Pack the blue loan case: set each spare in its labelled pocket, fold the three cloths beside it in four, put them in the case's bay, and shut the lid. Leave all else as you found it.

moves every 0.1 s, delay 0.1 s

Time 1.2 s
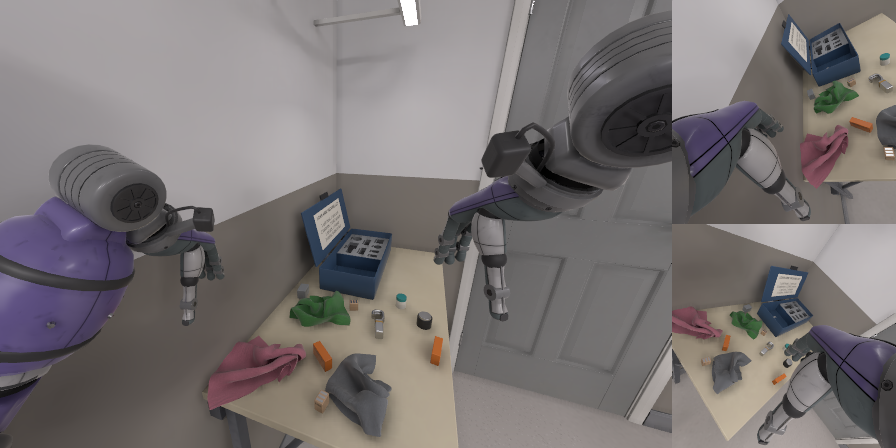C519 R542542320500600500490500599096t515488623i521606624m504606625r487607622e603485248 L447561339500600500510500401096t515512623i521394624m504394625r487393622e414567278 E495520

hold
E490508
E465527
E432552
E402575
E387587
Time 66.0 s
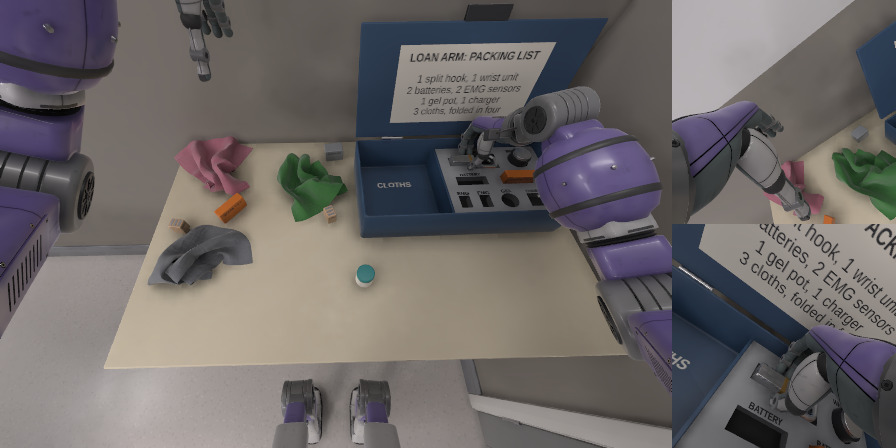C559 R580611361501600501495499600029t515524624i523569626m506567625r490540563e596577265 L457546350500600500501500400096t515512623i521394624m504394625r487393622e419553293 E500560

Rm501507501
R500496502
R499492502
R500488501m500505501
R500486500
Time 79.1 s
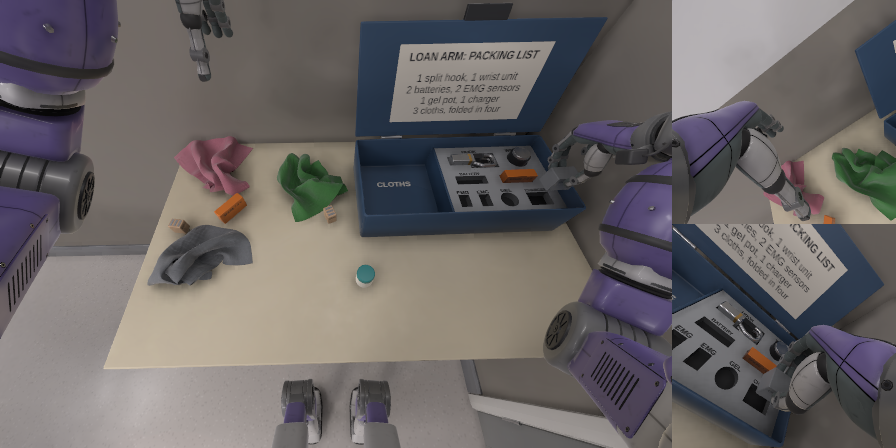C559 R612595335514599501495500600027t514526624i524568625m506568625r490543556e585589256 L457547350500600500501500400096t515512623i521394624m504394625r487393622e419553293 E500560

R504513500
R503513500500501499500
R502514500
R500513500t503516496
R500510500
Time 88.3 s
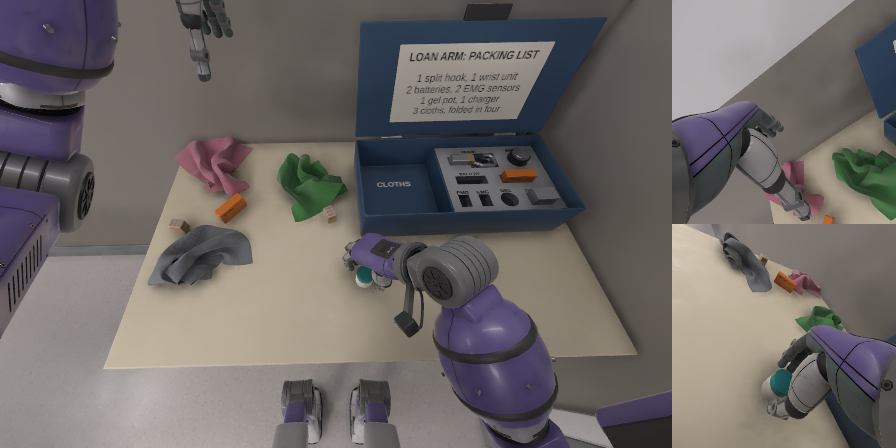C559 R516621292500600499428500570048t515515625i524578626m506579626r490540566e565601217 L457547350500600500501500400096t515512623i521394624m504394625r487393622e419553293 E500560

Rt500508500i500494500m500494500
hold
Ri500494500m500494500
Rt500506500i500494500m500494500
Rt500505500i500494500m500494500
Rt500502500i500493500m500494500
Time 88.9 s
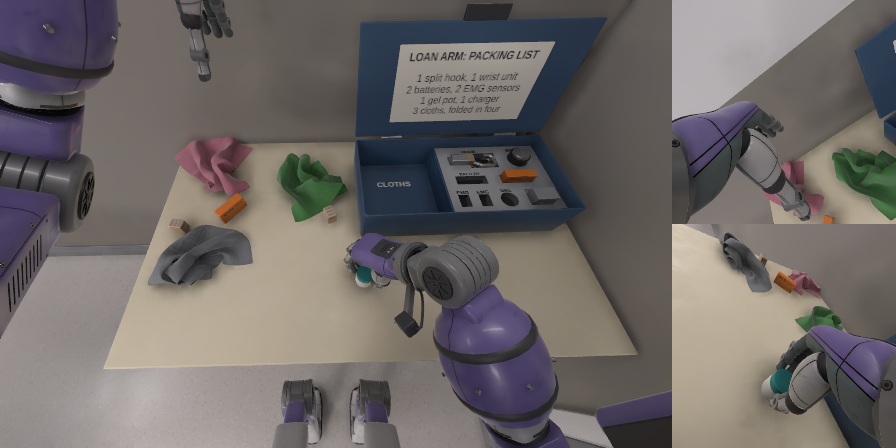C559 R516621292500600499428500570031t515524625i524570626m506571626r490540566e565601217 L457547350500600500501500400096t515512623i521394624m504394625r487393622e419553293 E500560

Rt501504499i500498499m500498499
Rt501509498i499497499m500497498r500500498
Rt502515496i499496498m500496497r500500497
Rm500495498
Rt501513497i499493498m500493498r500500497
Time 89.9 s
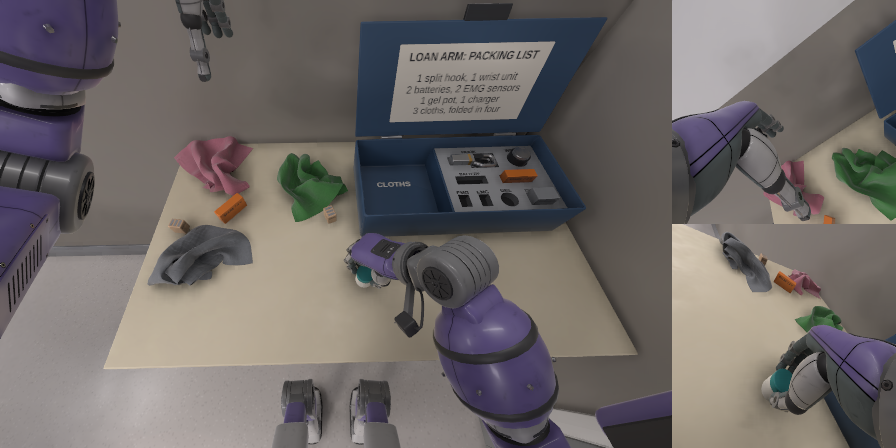C559 R516621292500600499428500570029t515525624i524569625m506570625r490541559e565601217 L457547350500600500501500400096t515512623i521394624m504394625r487393622e419553293 E500560

R501487500501500500500i499493499r500501497
R503481502
R506478503500501500500
R514478508500502500500t500512497r500501499
R525480514500502500500e508500518
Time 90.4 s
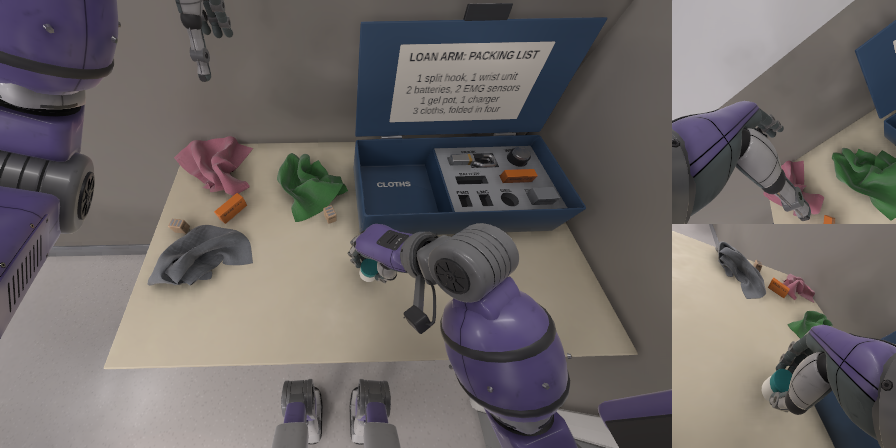C559 R519612294500600500429500571029t515525624i524569626m506570625r490542556e566601222 L457547350500600500501500400096t515512623i521394624m504394625r487393622e419553293 E500560

R534483518500502500500e513498519
R538485519500503500500e517497518
R539486517500503500500e519495516
R538485513500503500500e519494513
R538484509e519493510
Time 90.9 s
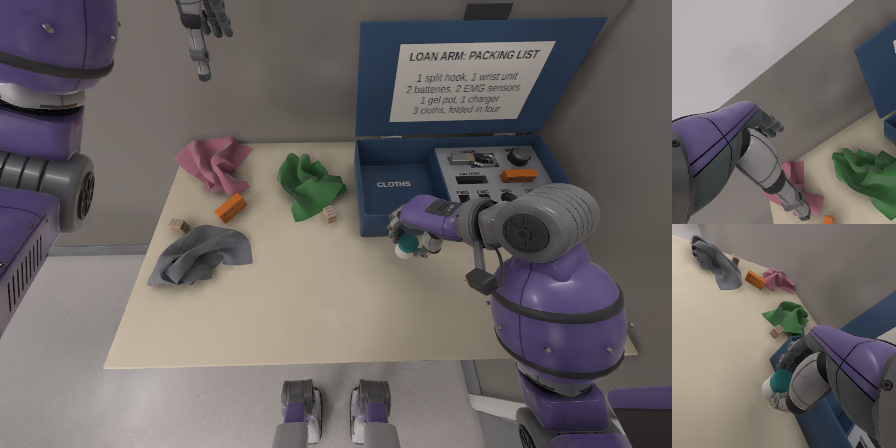C559 R538603303499600500433499574029t514525624i524569626m506570625r490542556e575599231 L457546350500600500501500400096t515512623i521394624m504394625r487393622e419553293 E500560

R538484507500502500500e522491508
R538486507500503500500e532486504
R538487507500503499500e532485502
R539489508500503499500
R537493509
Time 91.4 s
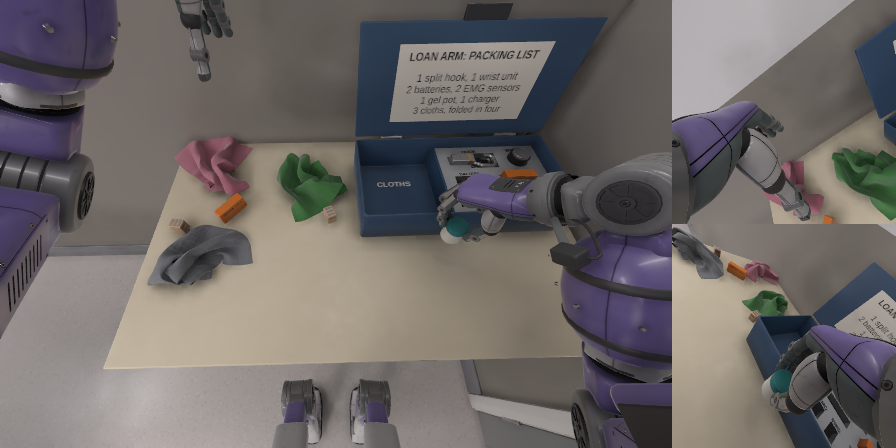C559 R559596307500600501436499577029t514525624i524568626m506570625r490542556e589593233 L457546350500600500501500400096t515512623i521394624m504394625r487393622e419553293 E500560

R535496513500502500500
R534498517500502500500
R534499522500502500500
R533499526e510491519
R531499528500501499500e508490522
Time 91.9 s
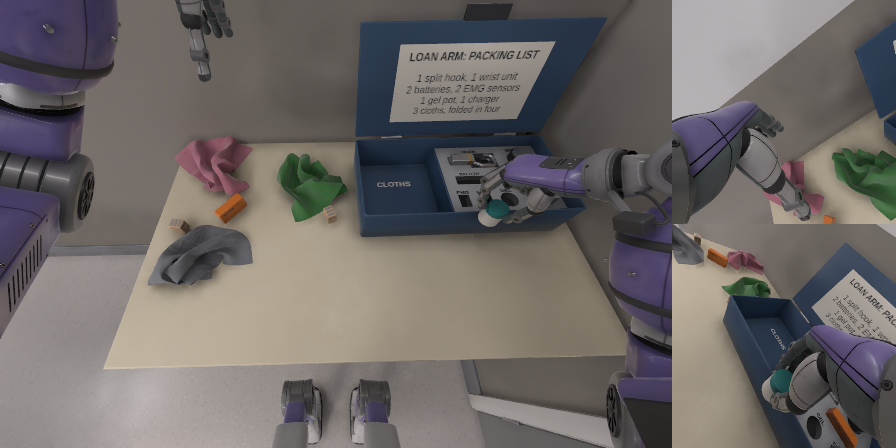C559 R577595317499600500438499579029t514525624i524568626m506570625r490542556e595588239 L457546350500600500501500400096t515512623i521394624m504394625r487393622e419553293 E500560

R531499529500502499500
R531500528
R531501526
R528507521
R523516516
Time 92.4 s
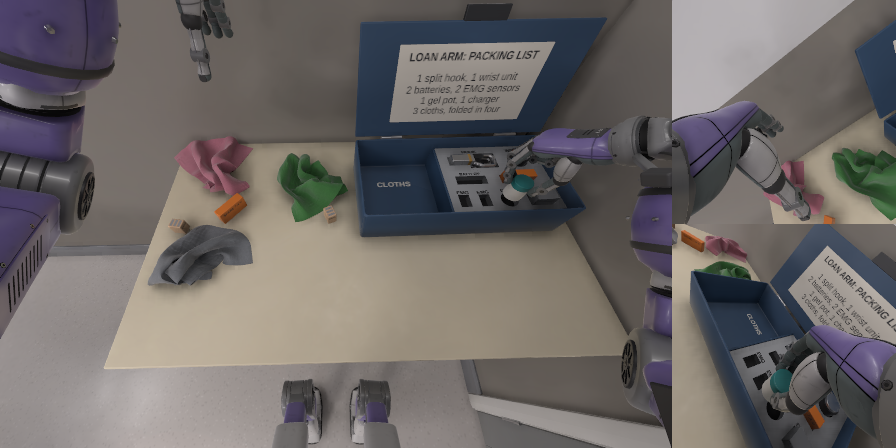C559 R593596331499600500440500580029t514525624i524568626m506570625r490542556e600581250 L457547350500600500501500400096t515512623i521394624m504394625r487393622e419553293 E500560

R517522511t502513497r500501500
R508520505
R502515500
R500507499
R499501500500501500500
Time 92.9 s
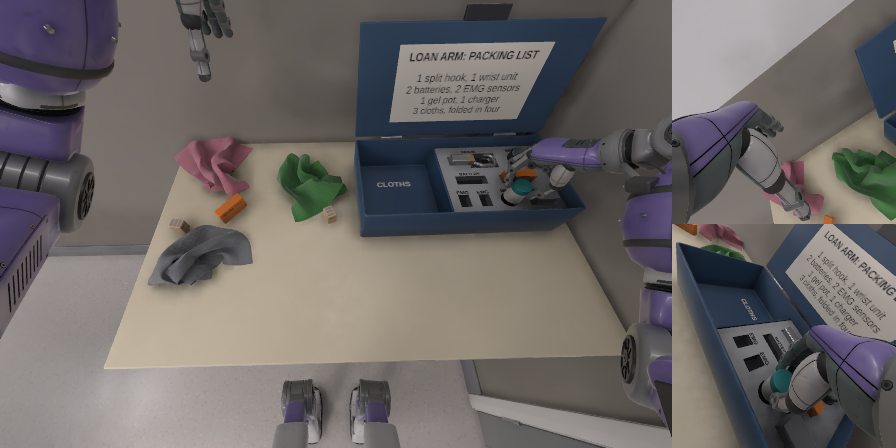C559 R598604334500600500440500580029t515525624i524569626m506570625r490543556e599582250 L457547350500600500501500400096t515512623i521394624m504394625r487393622e419553293 E500560

R499500500
hold
hold
R500502500
R500504500
R499504500
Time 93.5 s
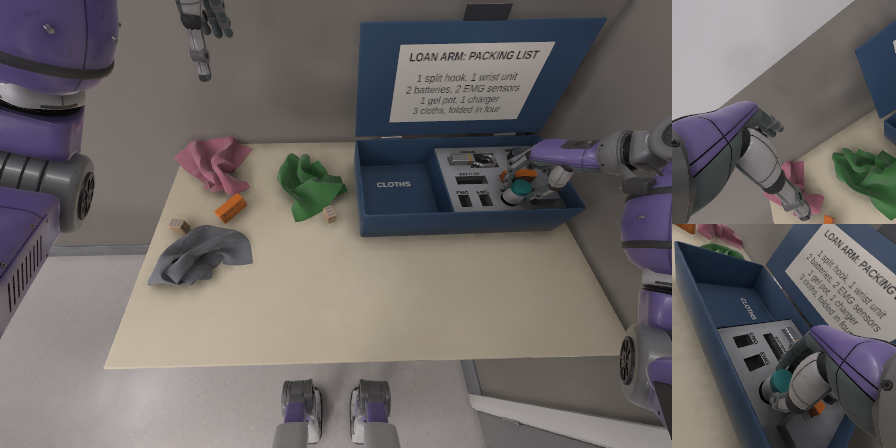C559 R597605334500600500440500580029t515525624i524569626m506570625r490543556e599582249 L457547350500600500501500400096t515512623i521394624m504394625r487393622e419553293 E500560

R499504500
R500504500
R500504500
R500504500
R500504500
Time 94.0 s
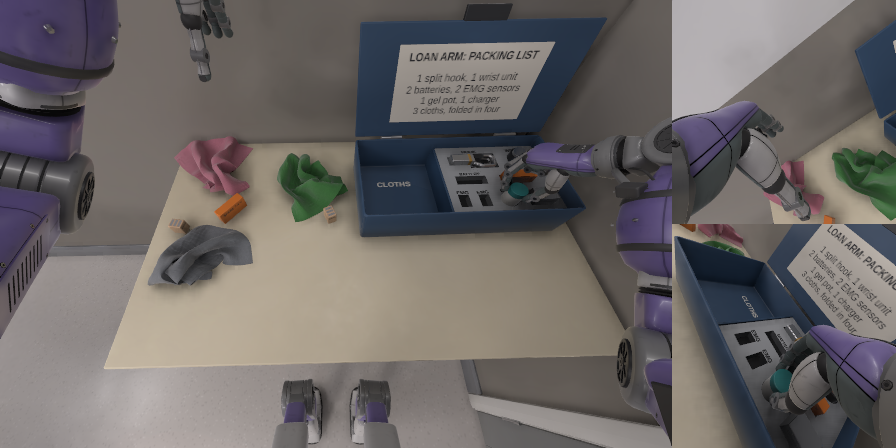C559 R597607334500600500440500580029t515525624i524569626m506570625r490543556e599583249 L457547350500600500501500400096t515512623i521394624m504394625r487393622e419553293 E500560

R500504500
R500504500
R500504500
R500504500
R500504500
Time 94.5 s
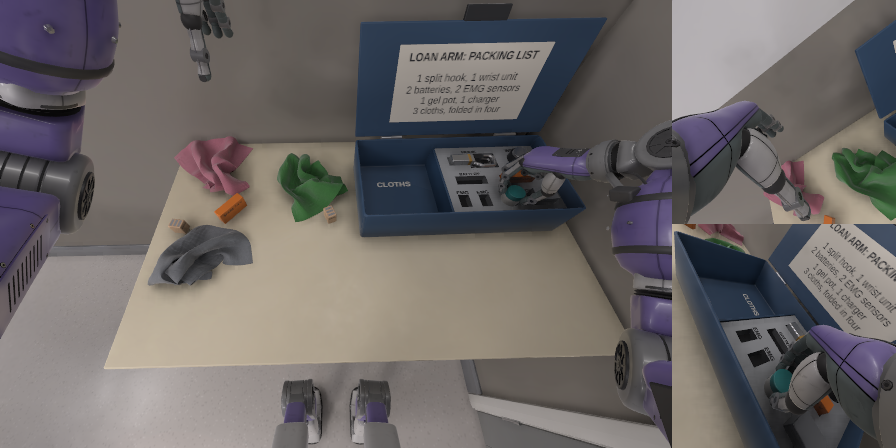C559 R597609334500600500440500580029t515525624i524569626m506570625r490543556e598584248 L457547350500600500501500400096t515512623i521394624m504394625r487393622e419553293 E500560

R500503500
R500500500
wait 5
Rt501510498i499495499m500495499
Rt500504500i500498500m500498500
Rt500499500i500501500m500501500
Rt500499500i500501500
Rt500498500i500502500m500502500
Rt500498500i500502500m500502500
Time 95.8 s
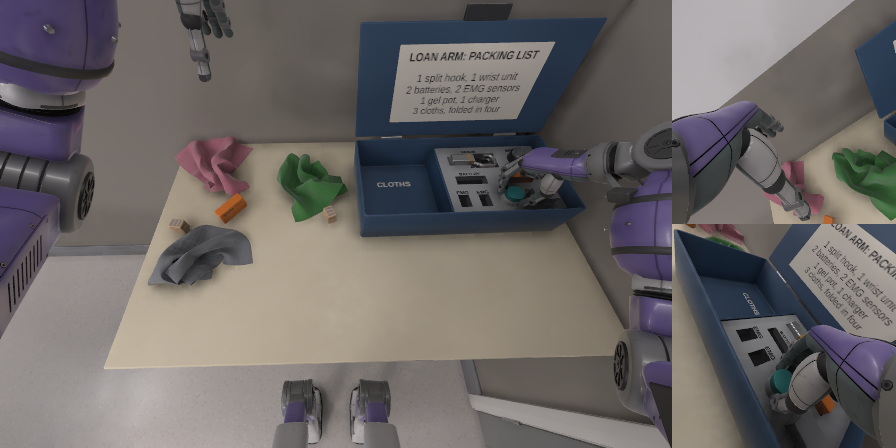C559 R597610334500600500440500580033t515523625i524570626m506571626r490543556e598584249 L457547350500600500501500400096t515512623i521394624m504394625r487393622e419553293 E500560

Rt500497500i500503500m500503500
Ri500503500m500502500r500499502
Rt500499500r500499505
Rr500499505
Ri500500499m500499500r500499505
Rr500499505
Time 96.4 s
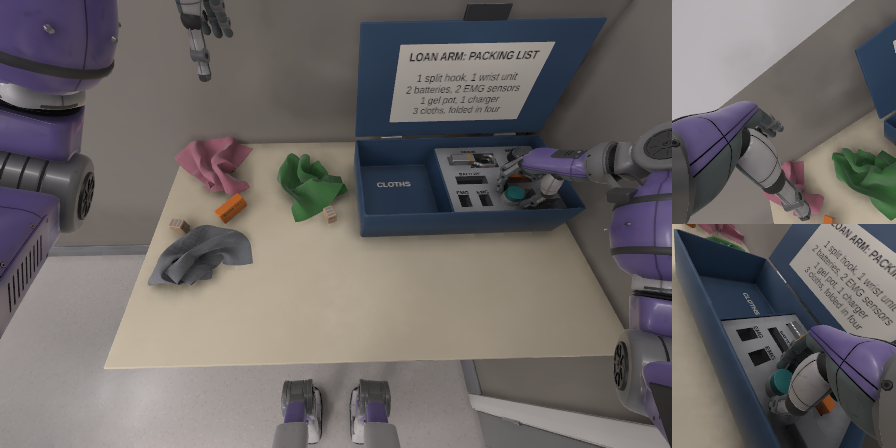C559 R597610334500600500440500580038t515520625i524574626m506574626r490542561e598584248 L457547350500600500501500400096t515512623i521394624m504394625r487393622e419553293 E500560

Rr500499504
R500497500r500499503
R500494500
R500489500
R500487500
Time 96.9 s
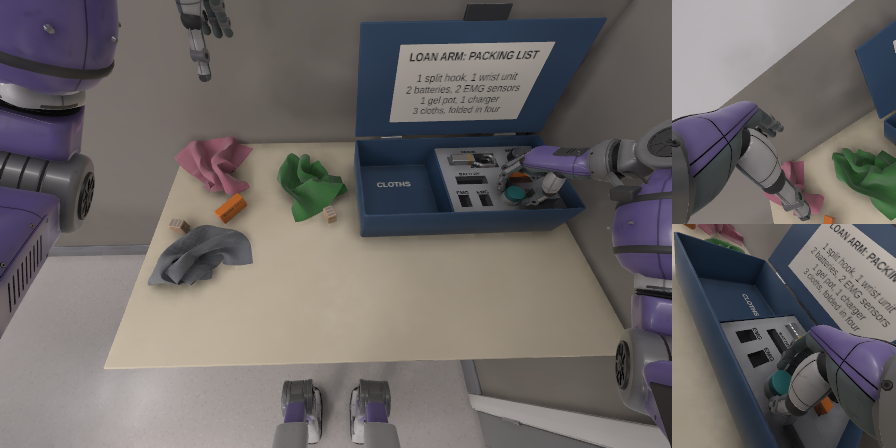C559 R597607334500600500440500580038t515520625i524574625m506573626r490540566e599583249 L457547350500600500501500400096t515512623i521394624m504394625r487393622e419553293 E500560

R500485499
R499484499
R498485498
R496487497
R496489498
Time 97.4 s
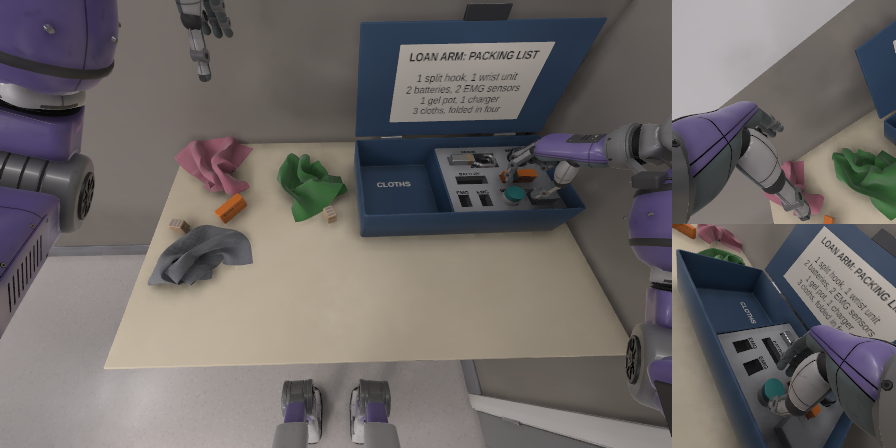C559 R596600333500600500440500580038t515520625i524574625m506573626r490540566e601581250 L457547350500600500501500400096t515512623i521394624m504394625r487393622e419553293 E500560

R497492498
R498496499
hold
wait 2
Lr500501500
Li501500500m501500500r500518501
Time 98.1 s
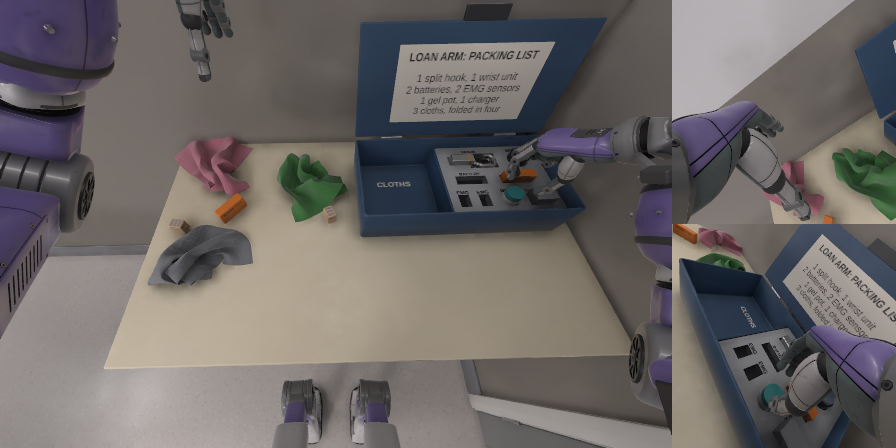C559 R595597332500600500440500580038t515520625i524574625m506573626r490540566e601581250 L457547350500600500501500400096t515512623i521394624m504394625r487393622e419553293 E500560

Li502500500r501547490
Lm502500500r502563461
Li502500500r502545449
Lr502519456
Lr501502479
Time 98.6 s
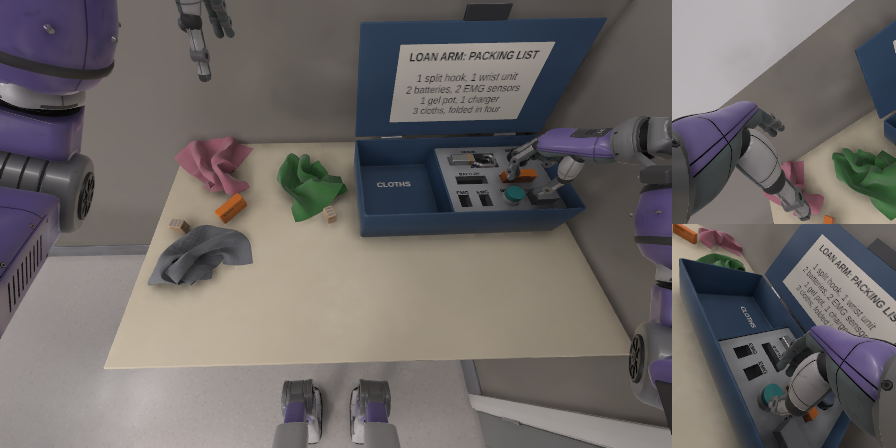C559 R595597332500600500440500580038t515520625i524574625m506573626r490540566e601581250 L457547350500600500501500400096t515512623i524395624m506394625r490460573e419553293 E500560

hold
Lt500498501i500505501m500502500
R497500497 L498504498500498500500t500493501i500511501m500508500
R493500494500501500500 L495510496500496500500t500489501i500514501m500512500e491503493
R490500490 L492516493500493500500t500488501i500512500m500512500e484504489
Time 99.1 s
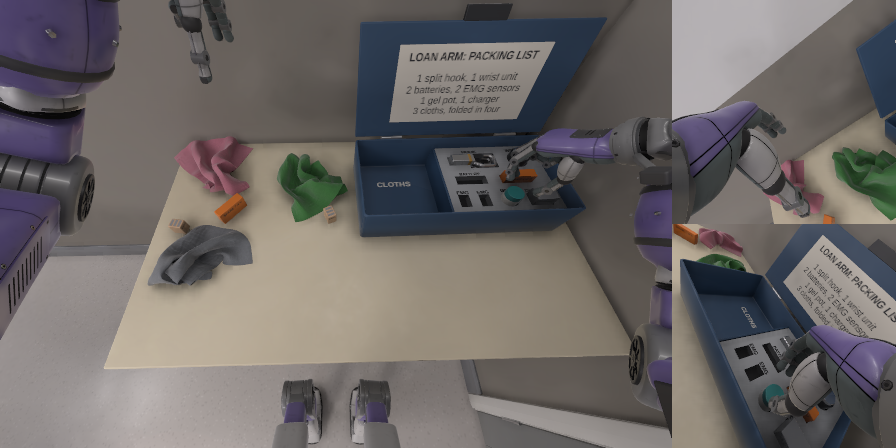C559 R594598331500600500441500581038t515520625i524574625m506573626r490540566e600581249 L456549349500600500504500400087t515505624i524406626m506401625r490460566e417554291 E500560

R487500487500502500500 L490521491500491500500t500488500i500511500m500512500e480504486
R485501485500502500500 L489525490500490500500t500488500i500511500m500512500e477503484
R484500485500502500500 L489526490500489500500t500488500i500511500m500512500e476500482
R483501485500502500500 L489528490500489500500t500488500i500511500m500512500e477498482
R483501485500502500500 L489528491500489500500t500489500i500505500m500510500e478495483
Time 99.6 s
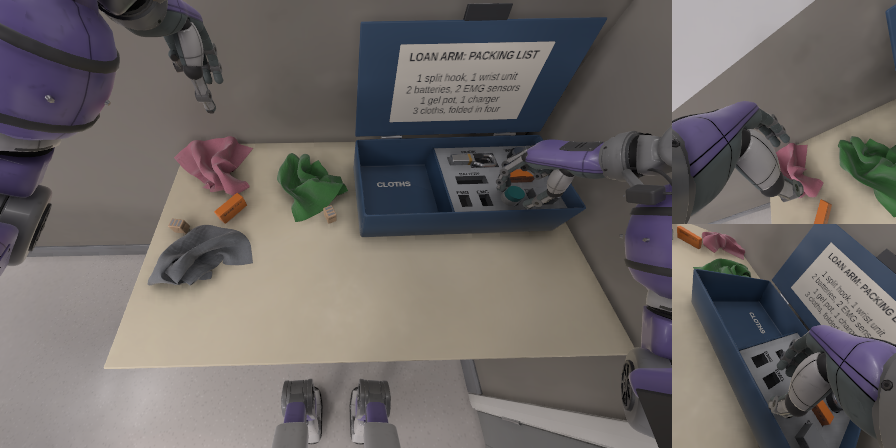C559 R586598324500600501444499583038t515520625i524574625m506573626r490540566e598586242 L451561345499600501522501402051t515487625i524423626m506420625r490460566e406555283 E500560

R484502485500503500500 L489529491499488499500t500497500i500504500m500505500e481497484
R484501486 L490527492500488499500t500497500m500503500e488503487
R484502486499502500500 L490529492500489500500t500500499i500502500
R484502486499502500500 L491529492500489500500t500493499i500505499m500504499r500500498
R484502487500502500500 L491527493500489500500t499500500i500501500m501500500r500500499
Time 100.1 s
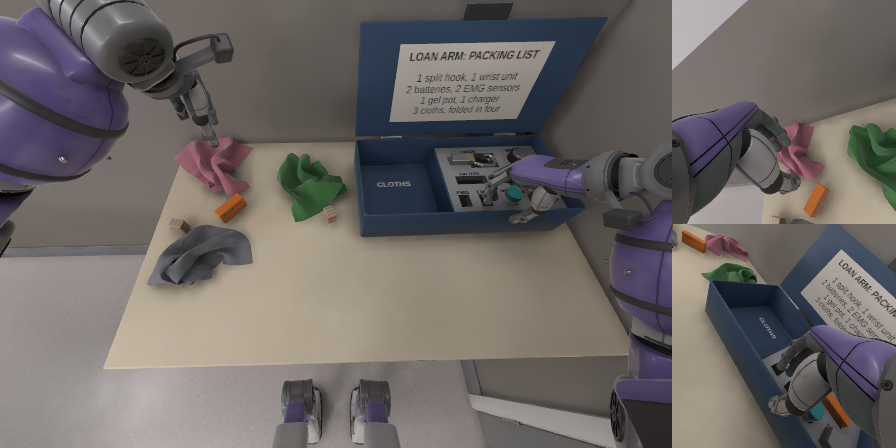C559 R578598316500600500447500585038t515520625i524574625m506573626r490540566e594589235 L445576340500600500542500409038t515481624i524428625m506427625r490460566e400557275 E500560

R484502487500503500500 L492529493499488500500t500494499i500502499m500503499r500500499
R484504488 L492530494499488500500t500501500i500497500m500499500r500500501
R485506488500502500500e488507488 L493529494500489500500i500498500
R485508488500503500500 L494529494500489501500t500502501
R485510488 L494529495500488501500
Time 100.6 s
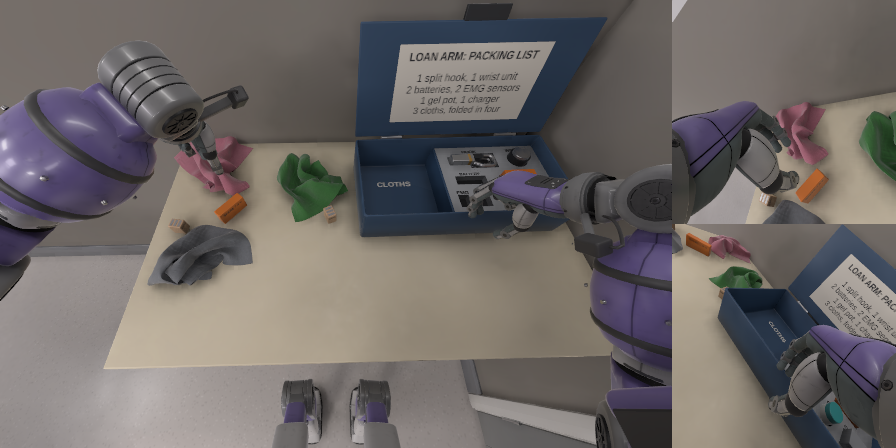C559 R569601309501600501452500588038t515520625i524574625m506573626r490540566e589593228 L441592336500600500560500420037t515479624i524427625m506427625r490460566e400564270 E500560

R485512489500502501500 L495530496500488500500
R485513489500503500500 L495530496500489500500e503510494
R486514490500503500500 L495530495500489500500
R487513491500502500500 L496526496500490500500
R490511493 L498522497500492500500
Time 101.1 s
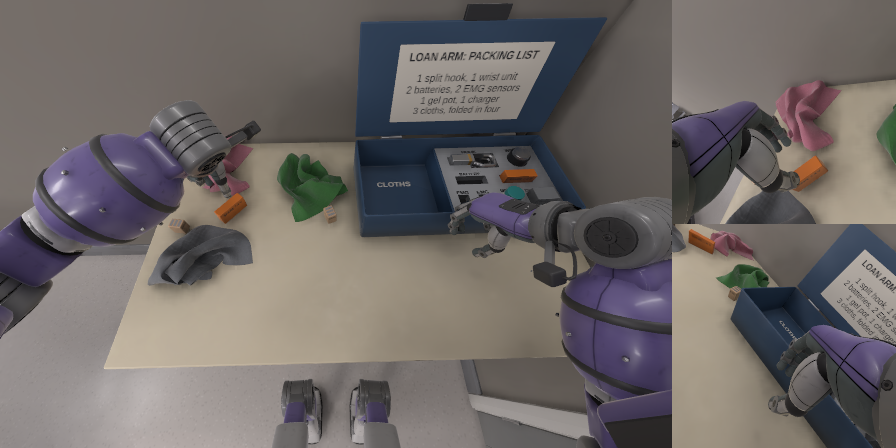C559 R562608304500600501456500590038t515520625i524574625m506573626r490540566e583596219 L439608334500600500576499435037t515479624i524427625m506427625r490460566e402570267 E500560

R493508494500501500500 L498516498500494500500
R496505497 L499508499
L500503500
hold
hold
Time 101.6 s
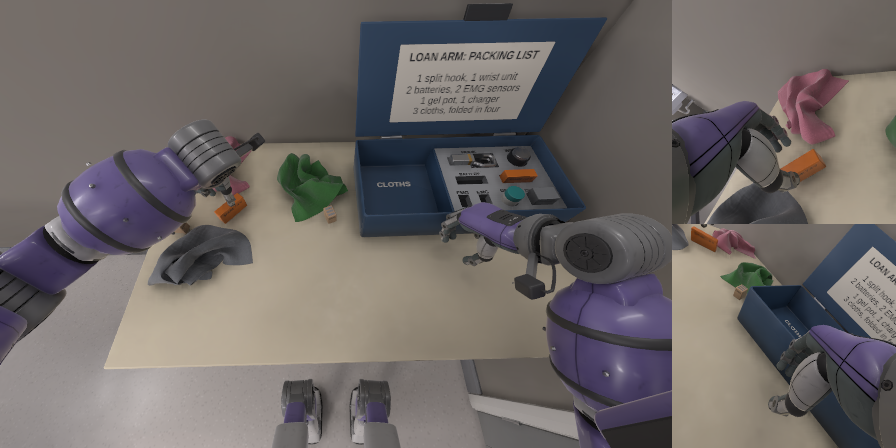C559 R560610302500600501457499590038t515520625i524574625m506573626r490540566e581596216 L438612334500600500579499439037t515479624i524427625m506427625r490460566e404572266 E500560

L500502500
L500505500
L500508500
L500510500
L500511500
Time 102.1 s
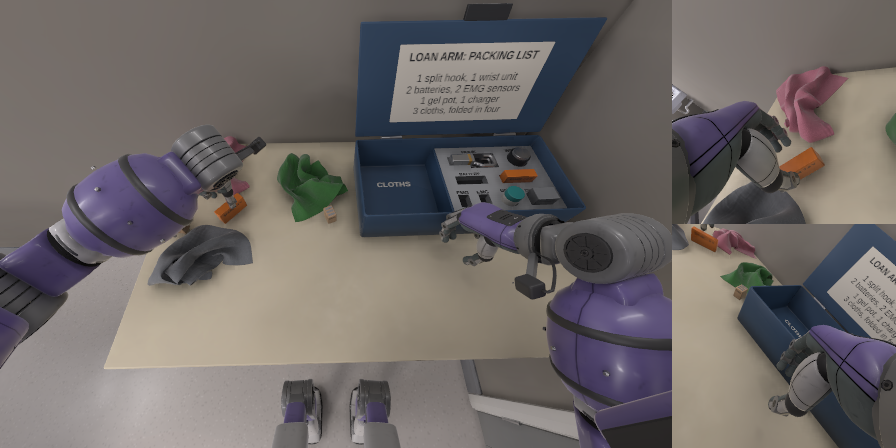C559 R560610302500600501456499590038t515520625i524574625m506573626r490540566e581596217 L438615334500600500579499439037t515479624i524427625m506427625r490460566e404573265 E500560

L500512500
L500512500
L500512500
L500509500
L500507500
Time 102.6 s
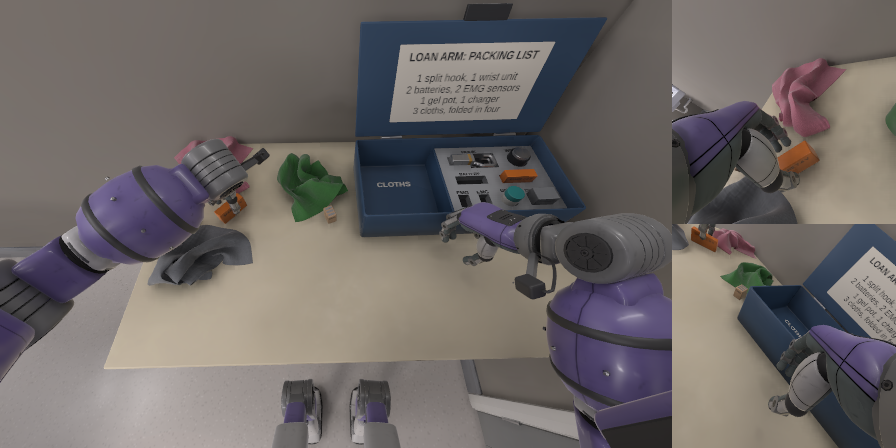C559 R560610302500600501456499590038t515520625i524574625m506573626r490540566e581596217 L438621334500600499579499439037t515479624i524427625m506427625r490460566e405575264 E500560

hold
hold
hold
Lt500494500i500504500m500504500
hold
Li500504500m500504500
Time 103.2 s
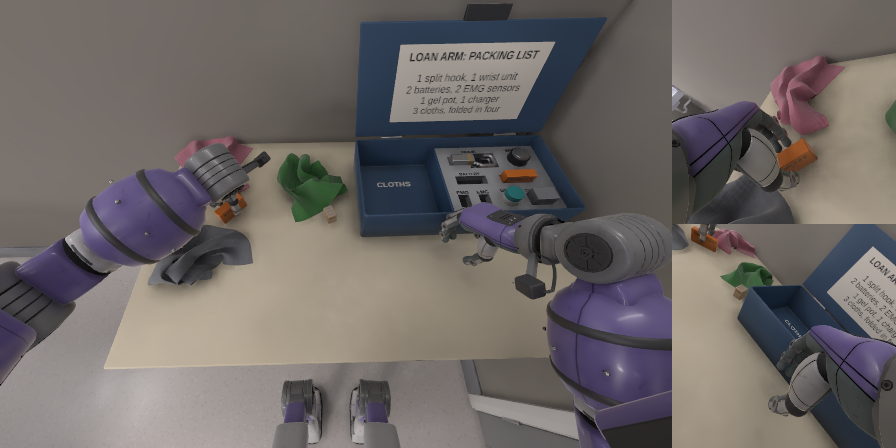C559 R560610302500600501456500590038t515520625i524574625m506573626r490540566e581596217 L438622334500600500579499439030t515475624i524430625m506430625r490460566e405575264 E500560

Lt500495500i500504500m500504500
Lt500496500i500504500m500504500
Lt500496500i500504500m500504500
Lt500496500i500504500m500504500
Lt500496500i500505500m500504500
Lt500499499i500501500m500499500
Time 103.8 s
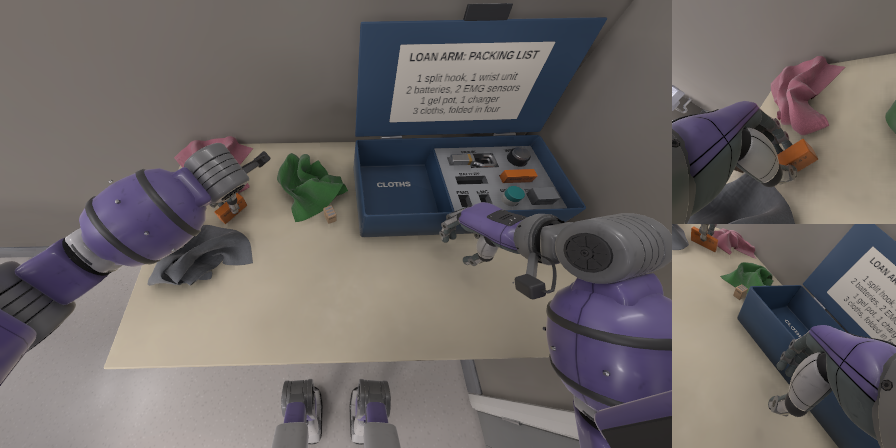C559 R560610302500600501456499590038t515520625i524574625m506573626r490540566e581596217 L438622334500600500579499439020t515470625i524435625m506435625r490460566e405575264 E500560

Lt500492498i499502499m500502499r500500499
Lt501485495i499505498m500505498r500500497
Lt502482494i499508497m500508497
Lt502484495r500500497
Li499509498m499509497r500500497
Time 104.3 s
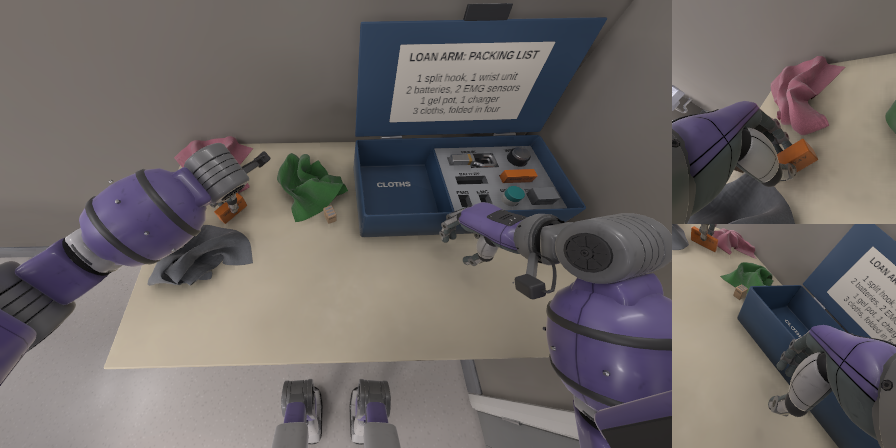C559 R560610302500600501456500590038t515520625i524574625m506573626r490540566e581596217 L438622334500600500579499439017t515468624i524436625m507435625r490460563e405575264 E500560

hold
Lr500500497
Lm500508497r500499497
L500496500
L500488500r500499497
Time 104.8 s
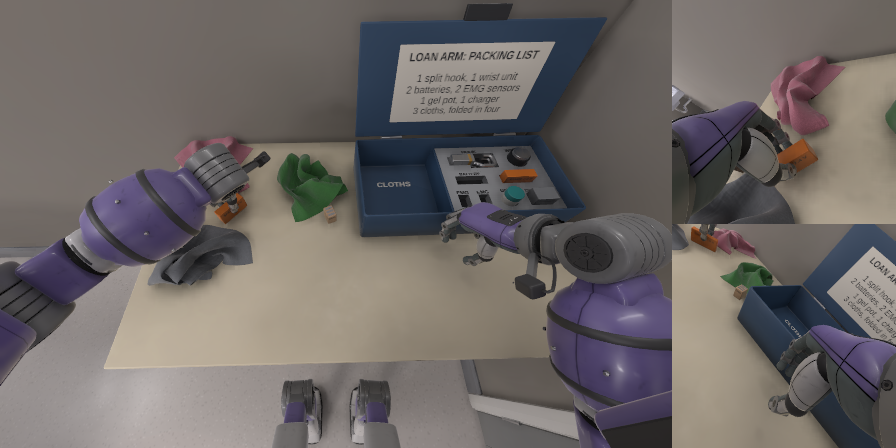C559 R560610302500600501456499590038t515520625i524574625m506573626r490540566e581596217 L438622334500600500579499439017t515468624i524436626m506436625r490459559e405575264 E500560

L500480500e496492505
L501474500500501500500e495490506
L506472501500504500500r500499499e497491508
L516472503500508500500e502493511
L526474504500511500500
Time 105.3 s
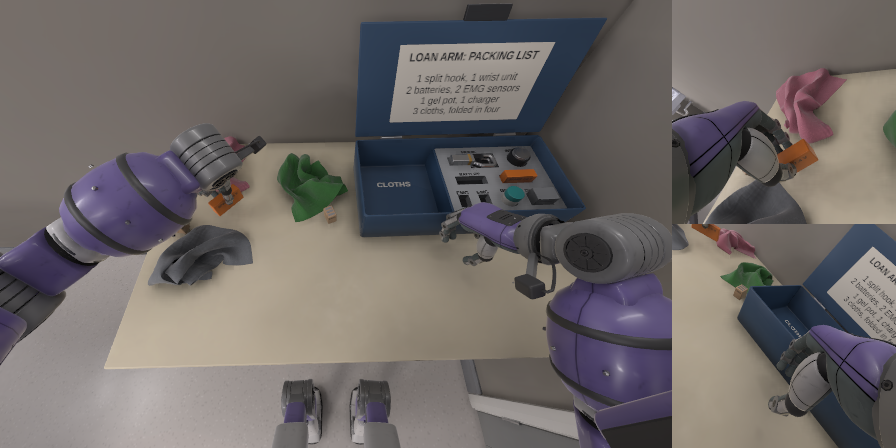C559 R560610302500600501456500590038t515520625i524574625m506573626r490540566e581596217 L440610334500600500576500435017t515468624i524436626m506436625r490458556e404571268 E500560

L534478506500511500500
L538481507500511500500
L538484507500511500500
L537487507500510500500
L535490507500509500500e522497519
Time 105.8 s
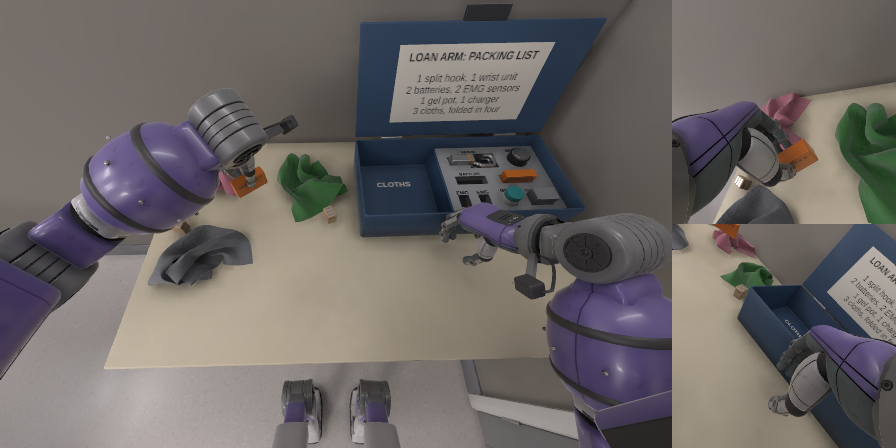C559 R560610302500600501456500590038t515520625i524574625m506573626r490540566e581596217 L459600337500600500562500421017t515468624i524436626m506436625r490458556e414571278 E500560

L535490507500508500500e522496519
L537491508500508500500e525496519
L538492508500508499500
L539492508500508499500
L538493507500508500500
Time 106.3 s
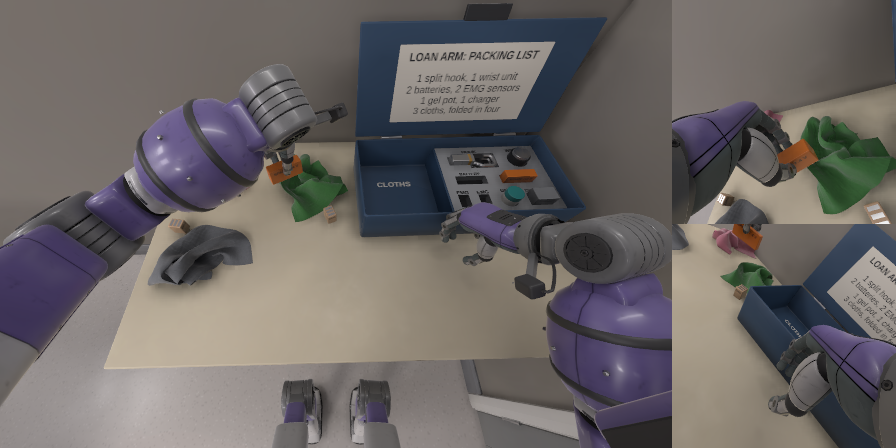C559 R560610302500600501456500590038t515520625i524574625m506573626r490540566e581596217 L478595342500600500549500413017t515468624i524436626m506436625r490458556e428569288 E500560

L538494506500508500500
L539496506500508500500
L537498505501508500500e525494510
L538499504501508499500e524490511
L538499504500507499500e523485513
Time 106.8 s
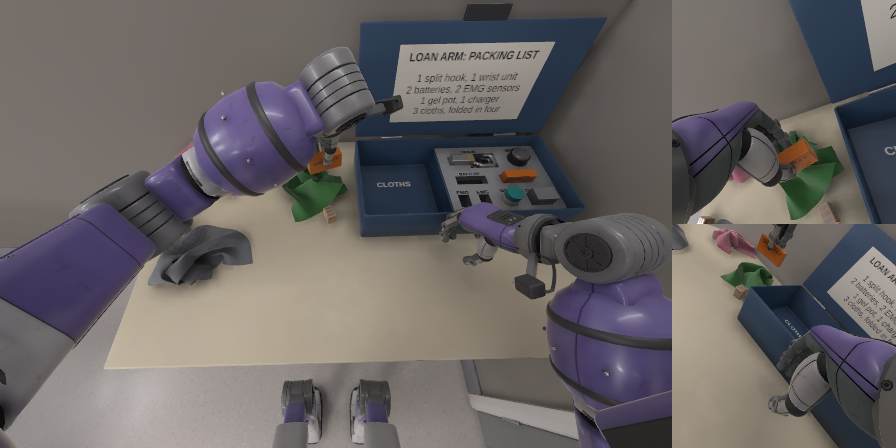C559 R560610302500600501456500590038t515520625i524574625m506573626r490540566e581596217 L498593345499600500536500407017t515468624i524436626m506436625r490458556e442566294 E500560

L538499503500506500500e525487510
L538499503500506500500e528492507
L538500502500506499500e529495504
L538500502500506499500e529494502
L537499502501506500500e527489503
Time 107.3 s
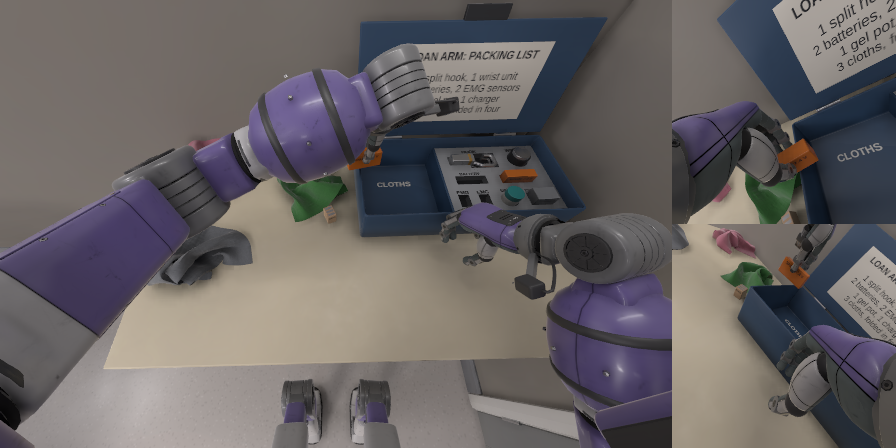C559 R560610302500600501456500590038t515520625i524574625m506573626r490540566e581596217 L519593347500600499525499403017t515468624i524436626m506436625r490458556e457561298 E500560

L535500502501506500500e523483506
L529500501500505499500e517480507
L523499500500504499500e514481506
L514499500e509487503
L506499500500501500500
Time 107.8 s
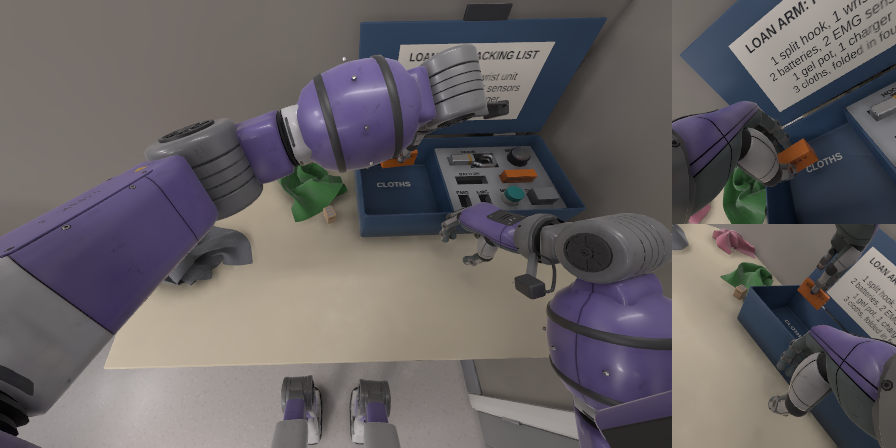C559 R560610302500600501456500590038t515520625i524574625m506573626r490540566e581596217 L535593347500600500516500401017t515468624i524436626m506436625r490458556e467553300 E500560

hold
hold
hold
B500498499
B501493496
B501486493
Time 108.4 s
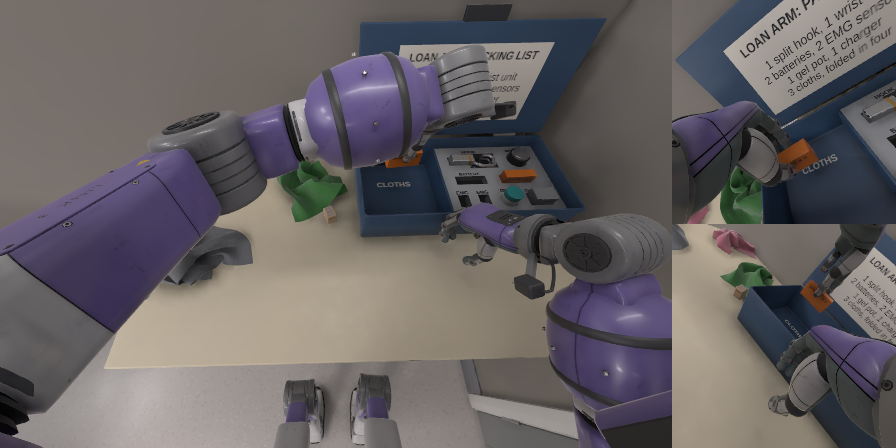C559 R560610302500600501456500590038t515520625i524574625m506573626r490540566e582596216 L536593347500600500515500401017t515468624i524436626m506436625r490458556e468552301 E500560

B502478489
B503472486
B503468484
B503467483
B503468483
